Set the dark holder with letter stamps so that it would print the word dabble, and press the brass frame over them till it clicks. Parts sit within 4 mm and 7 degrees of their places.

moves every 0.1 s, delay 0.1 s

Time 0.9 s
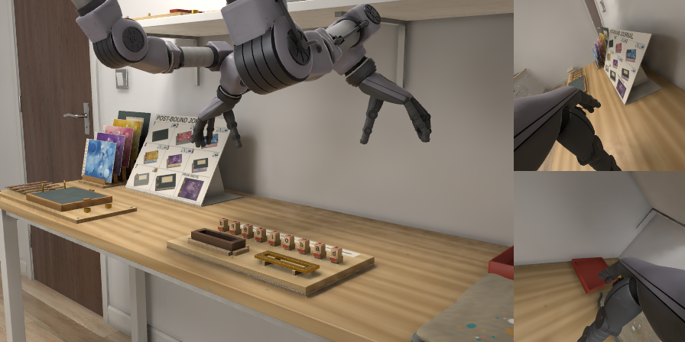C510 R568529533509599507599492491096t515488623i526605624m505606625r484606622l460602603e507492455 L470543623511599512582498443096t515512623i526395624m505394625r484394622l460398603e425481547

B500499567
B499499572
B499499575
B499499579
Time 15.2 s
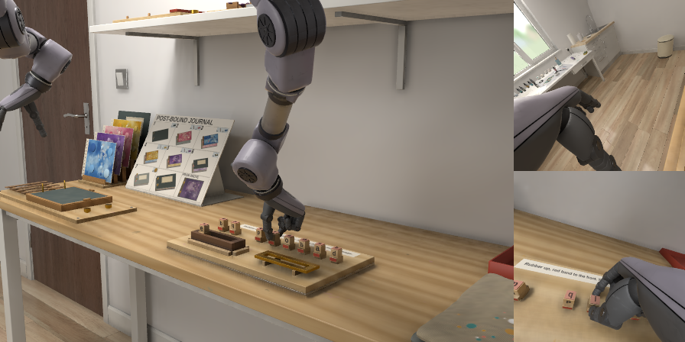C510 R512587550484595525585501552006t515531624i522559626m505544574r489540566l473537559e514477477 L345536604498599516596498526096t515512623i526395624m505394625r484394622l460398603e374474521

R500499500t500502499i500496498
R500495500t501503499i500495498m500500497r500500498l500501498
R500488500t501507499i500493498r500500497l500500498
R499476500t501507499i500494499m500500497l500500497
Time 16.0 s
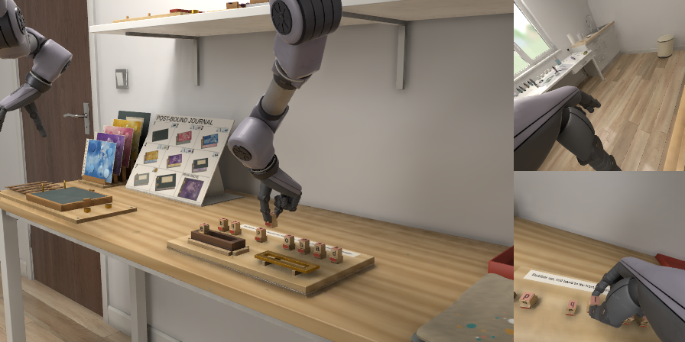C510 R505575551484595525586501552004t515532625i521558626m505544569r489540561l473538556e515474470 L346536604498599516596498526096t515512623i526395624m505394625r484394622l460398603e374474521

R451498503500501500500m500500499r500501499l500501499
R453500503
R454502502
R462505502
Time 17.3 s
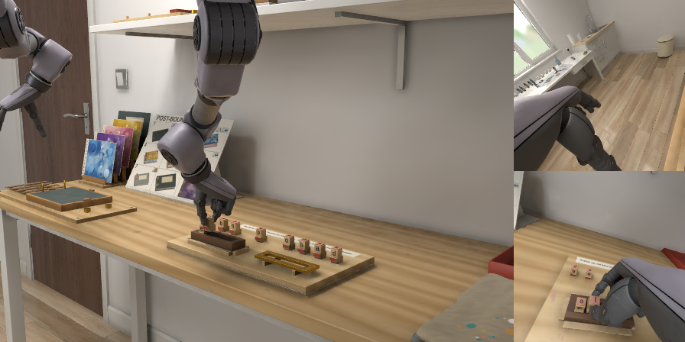C510 R474579553484595525586501551004t515532625i521558626m505544568r488541560l473539555e488482469 L345536604498599516596498526096t515512623i526395624m505394625r484394622l460398603e374474521

R499505502
R500505501
R501504501
R502503502
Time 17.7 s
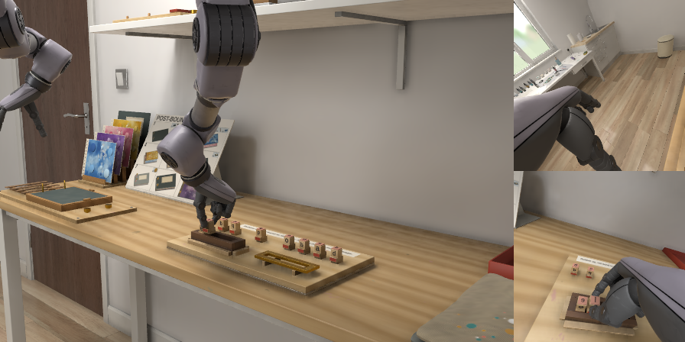C510 R474581553484595525586501551004t515532625i521558626m505544568r488541560l473539555e488483470 L345536604498599516596498526096t515512623i526395624m505394625r484394622l460398603e374474521

R502502502
R501503501
R500504500
R499505501
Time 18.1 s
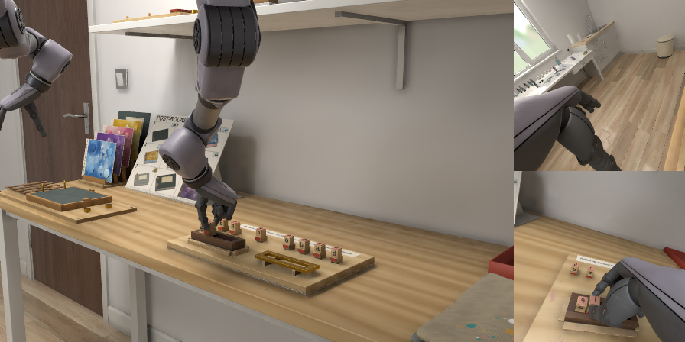C510 R474582554484595525586501551004t515532625i521558626m505544568r488541560l473539555e488483472 L345536604498599516596498526096t515512623i526395624m505394625r484394622l460398603e374474521

R499504501
R499503501
R499503500
hold
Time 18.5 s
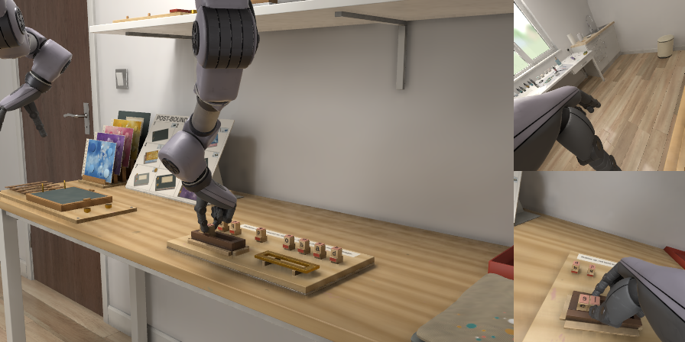C510 R474584554484595525586501551004t515532625i521558626m505544568r488541560l473539555e487484473 L345536604498599516596498526096t515512623i526395624m505394625r484394622l460398603e374474521

hold
R500501500t502505499i500495498
Rt501502499i500498499
Rt500499500i500501500
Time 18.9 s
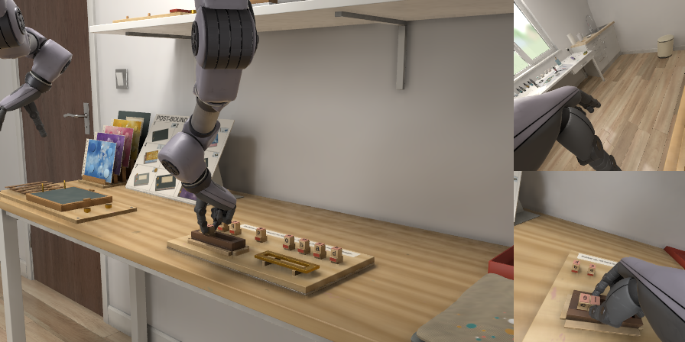C510 R474584554484595525586501551004t515532625i521558626m505544568r488541560l473539555e487484473 L345536604498599516596498526096t515512623i526395624m505394625r484394622l460398603e374474521

hold
Rt500499500i500501500
Rt500498500i500501500
Rt500496500i500503500
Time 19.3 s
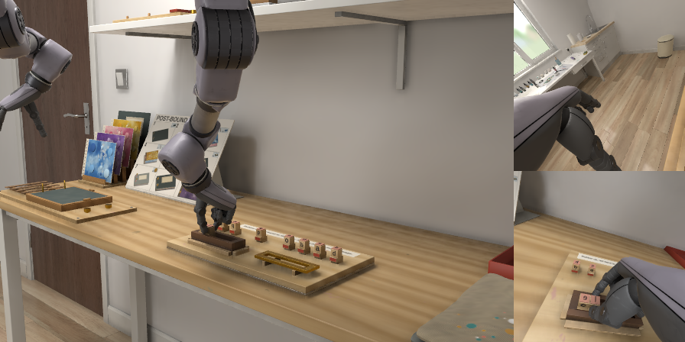C510 R474584554484595525586501551006t515531624i522560626m505544568r488541560l473539555e487484473 L345536604498599516596498526096t515512623i526395624m505394625r484394622l460398603e374474521

R500500500t500492500i501507500m500500502r500500501l500500501
R500494500t500488500i501509500m500500504r500499503l500499503
R500488502m500500504r500499504l500499504
R503485514t500497500m500500504r500499504
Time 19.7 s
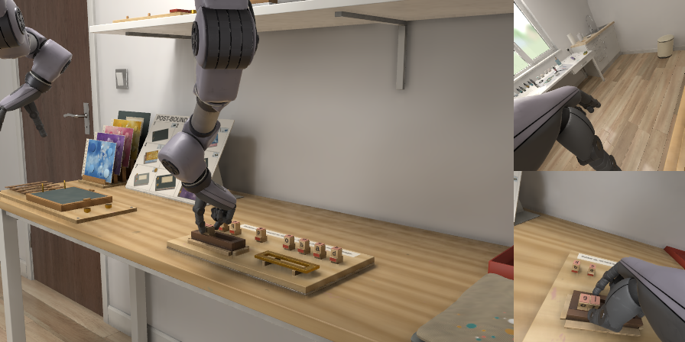C510 R474583554484595525586501551019t515522624i522567626m505544571r489541562l473538557e488483472 L345536604498599516596498526096t515512623i526395624m505394625r484394622l460398603e374474521

R506486528t500503500i500501499r500500503
R509490541501499501500l500500501
R510498545t500503500
R509504541501499501500
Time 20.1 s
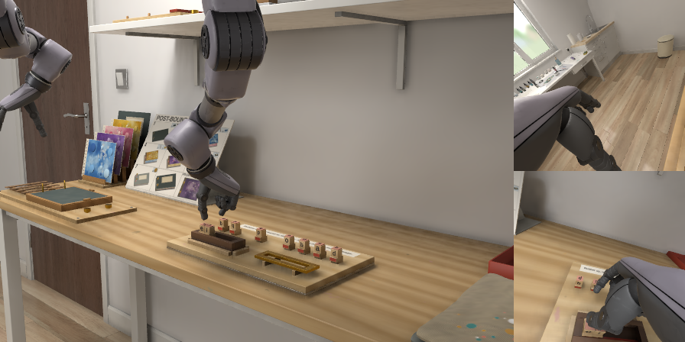C510 R477578567483595526586502551019t515522624i522569625m505544574r489540566l473538559e493486482 L345536604498599516596498526096t515512623i526395624m505394625r484394622l460398603e374474521

R507507532t500501500
R505508519
R502508509
R500506502
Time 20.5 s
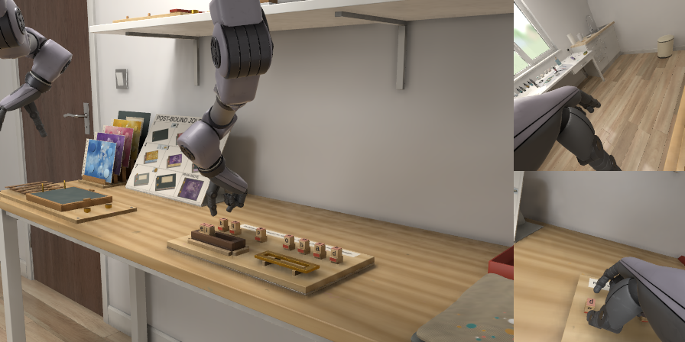C510 R480581579482595526585502552018t515523624i522569625m505544574r489540566l473538559e493487492 L345536604498599516596498526096t515512623i526395624m505394625r484394622l460398603e374474521

R500502500
hold
hold
R502507501t500502500
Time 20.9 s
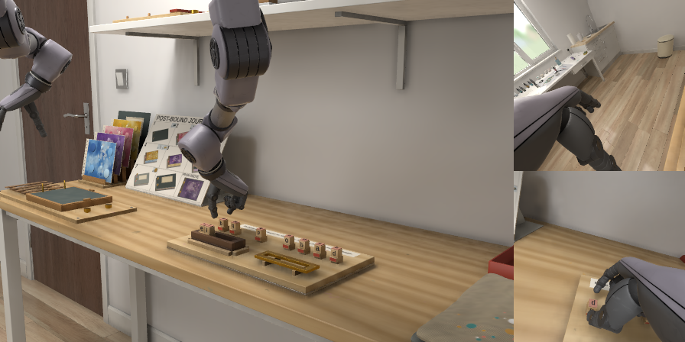C510 R480582580482595526585502552018t515524624i522569625m505544574r489540566l473538559e493487492 L345536604498599516596498526096t515512623i526395624m505394625r484394622l460398603e374474521

R503513502t500505500i500496500
R502513503t500505500
R501510501t500505500
R500506500t500505500i500496500
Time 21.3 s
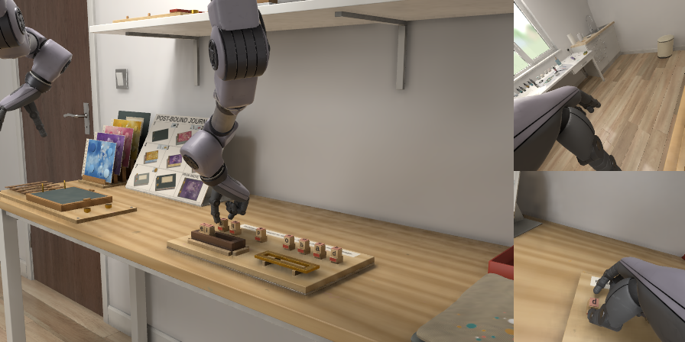C510 R481587580482595526585502552012t515528624i522566625m505544574r489540566l473538559e492488496 L345536604498599516596498526096t515512623i526395624m505394625r484394622l460398603e374474521

Rt500504500i500496500
Rt500504500
Rt500504500i500496500
Rt500504500i500496500
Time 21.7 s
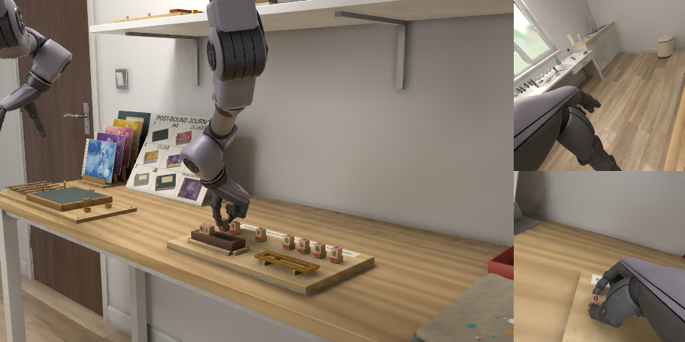C510 R481588580482595526585502552005t515533625i522562625m505544574r489540566l473538559e491488497 L345536604498599516596498526096t515512623i526395624m505394625r484394622l460398603e374474521

R500499500t500501500i500499500
R500494500t501504498i500496498m500500499r500500499l500500499
R500486499m500500497r500500497l500500498
R500474496t501506499i500495499
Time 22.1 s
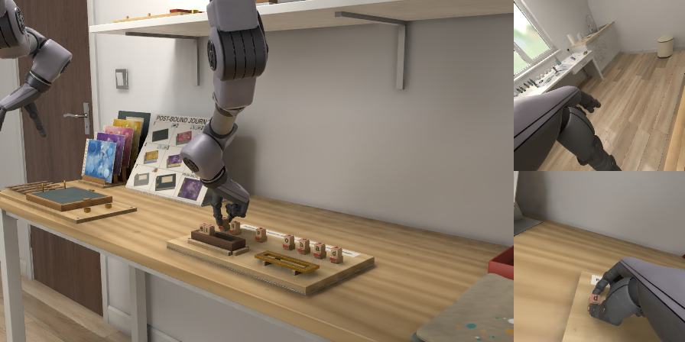C510 R480586580482595526585502552004t515534624i522561625m505544573r489540565l473538559e492488494 L345536604498599516596498526096t515512623i526395624m505394625r484394622l460398603e374474521

R500467490m500500497r500500497l500500498
R498475473500501500500m500500497r500501497l500500498
R496489458m500500497l500500498
R494497449500501501500
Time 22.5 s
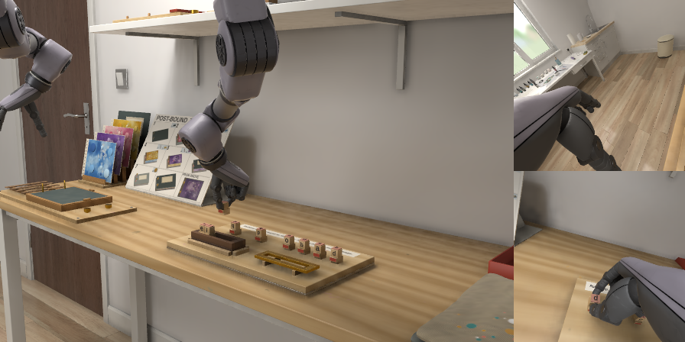C510 R480575572482595526586502551003t515534625i522561626m505544569r489541561l473538556e496484480 L345536604498599516596498526096t515512623i526395624m505394625r484394622l460398603e374474521

R495500451
R496504458501501500500
R497509468
R498511482
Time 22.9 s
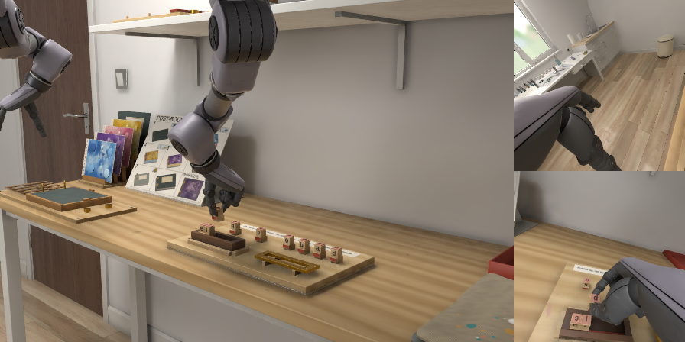C510 R478575553482595527587502550003t515534625i522561626m505544568r488541560l473538555e493480466 L345536604498599515596498526096t515512623i526395624m505394625r484394622l460398603e374474521

R499511493
hold
R500502500499500500500
hold
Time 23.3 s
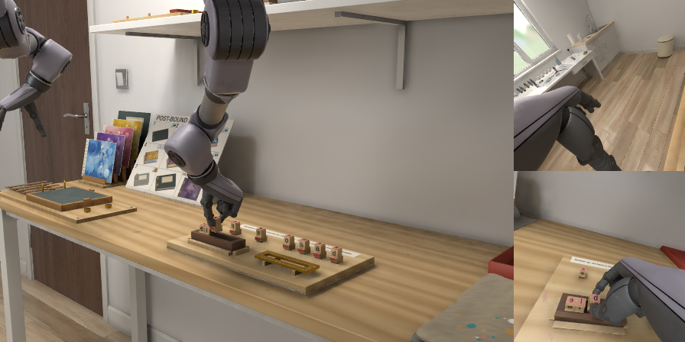C510 R477579549482595527587502550003t515534625i522561626m505544568r488541560l473538555e491480466 L345536604498599516596498526096t515512623i526395624m505394625r484394622l460398603e374474521

hold
R499500500
R498502500
R497504500
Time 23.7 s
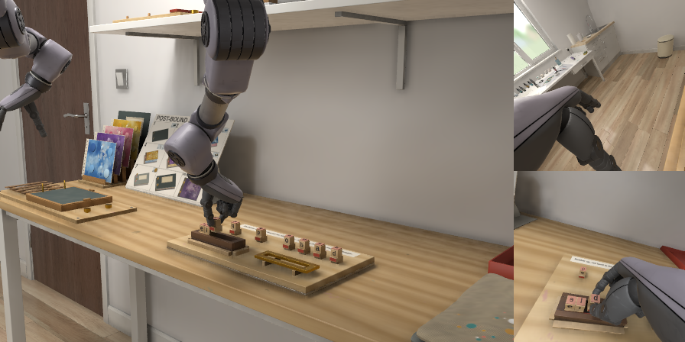C510 R477579549482595526587502550003t515534625i522561626m505544568r488541560l473538555e491480467 L345536604498599516596498526096t515512623i526395624m505394625r484394622l460398603e374474521

R497505500
R499505500
R501504501
R502502502
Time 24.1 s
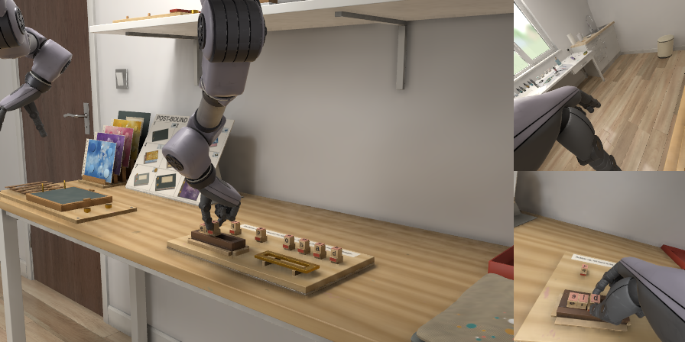C510 R477581550482595526587502550003t515534625i522561626m505544568r488541560l473538555e490481468 L345536604498599516596498526096t515512623i526395624m505394625r484394622l460398603e374474521

R502502502
R501504501
R500505501
R499504500
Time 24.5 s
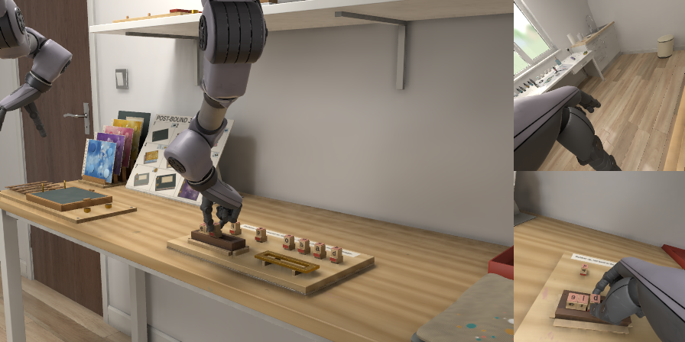C510 R477583550482595526587502550003t515534625i522561626m505544568r488541560l473538555e490482469 L345536604498599516596498526096t515512623i526395624m505394625r484394622l460398603e374474521

R499504500
R499504500
R499503501
hold
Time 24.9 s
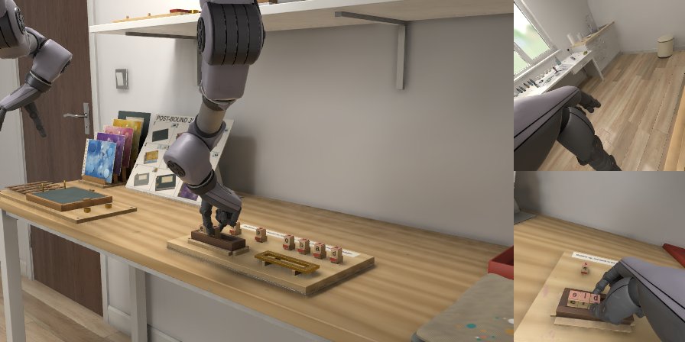C510 R477584550482595526587502550003t515535625i522561626m505544568r488541560l473538555e489482470 L345536604498599516596498526096t515512623i526395624m505394625r484394622l460398603e374474521

hold
R500500500
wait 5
R500501500t501502499i500497499
Rt500501500i500499500
Rt500499500i500501500
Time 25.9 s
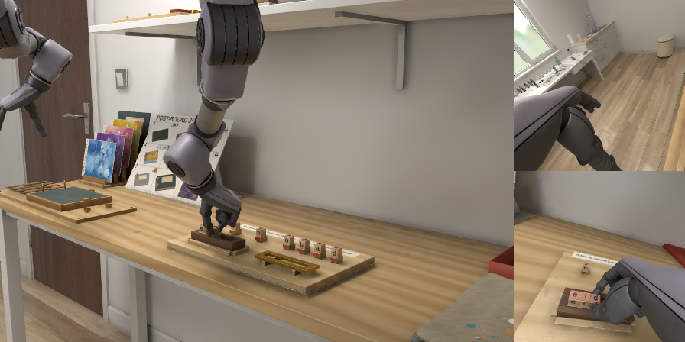C510 R477584550482595526587502550003t515534625i522561626m505544568r488541560l473538555e489482470 L345536604498599516596498526096t515512623i526395624m505394625r484394622l460398603e374474521

Rt500499500i500501500
Rt500498500i500501500
Ri500501500
Rt500493500i501505499
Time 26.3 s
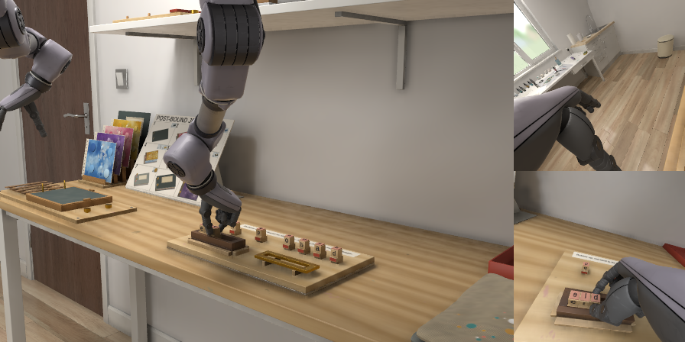C510 R477584550482595526587502550005t515534624i522563626m505544568r488541560l473538555e489482470 L345536604498599516596498526096t515512623i526395624m505394625r484394622l460398603e374474521

R500500500t500487500i501508500m500500503r500499503l500500502
R499494500t500486500m500500505r500499504l500500503
R502487499i500503500r500499504l500500503
R516484495t500499500i500499500m500500503r500500503l500500502
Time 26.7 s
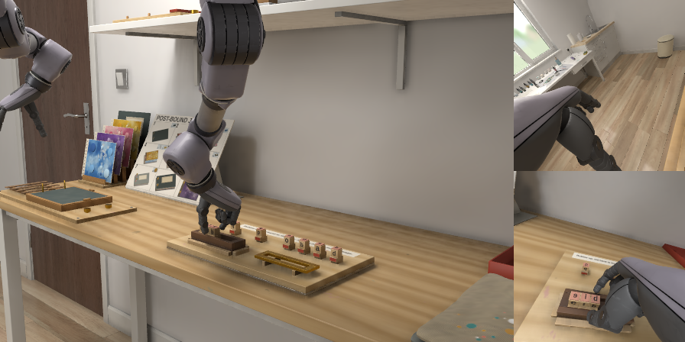C510 R477582550482595526587502550022t515521624i523570626m505544572r489540564l473538558e490481469 L345536604498599516596498526096t515512623i526395624m505394625r484394622l460398603e374474521

R532486490t500503500m500500502r500500502
R544492487l500500501
R549497486500499499500
R550500486
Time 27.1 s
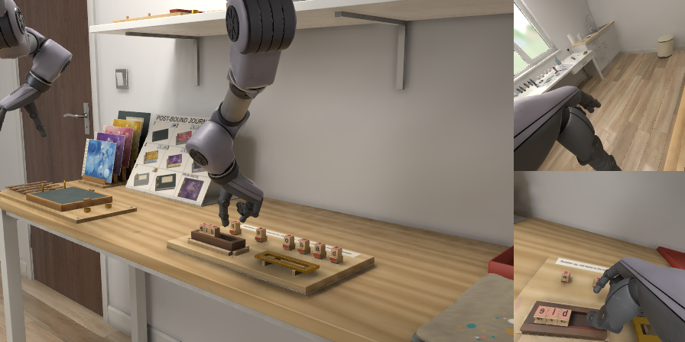C510 R494578545483595526586502551018t515523625i522569626m505544574r489540566l473538559e506476465 L345536604498599516596498526096t515512623i526395624m505394625r484394622l460398603e374474521

R551500484
R551500484
R550501485499499499500
R543504488
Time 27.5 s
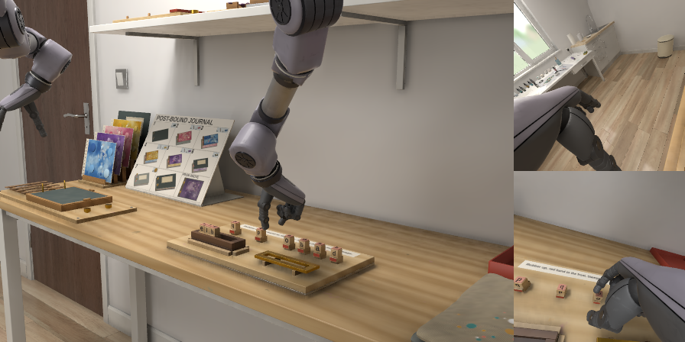C510 R516578538483595526586501551018t515523625i522569626m505544574r489540566l473538559e522468466 L345536604498599516596498526096t515512623i526395624m505394625r484394622l460398603e374474521

R535507490
R521509493
R510509496
R502506499
